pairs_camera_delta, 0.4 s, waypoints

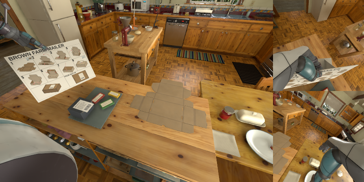R 612 -79 390, 0 73 68, 44 -62 66, 119, tips 21 -14 152, 30 130 154, 6 130 155. L -591 -273 736, 79 37 50, 56 -9 -82, 0, tips 21 -47 153, 32 -63 155, 6 -68 154. Base. Head 26 43. Camera 684, 0 -73 -68

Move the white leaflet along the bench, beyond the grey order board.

R: position x=+0 y=+1 z=+0 | L: position x=-36 y=+24 z=+48 rotation rx=+0.4 ry=-3.2 rz=-2.6 thumb thumb_x=+8 thumb_y=-30 thumb_z=-12 index index_x=-3 index_y=+17 index_z=-7 middle middle_x=+0 middle_y=+8 middle_z=-4 | base forward=+0 left=+0 turn_left=+0.0
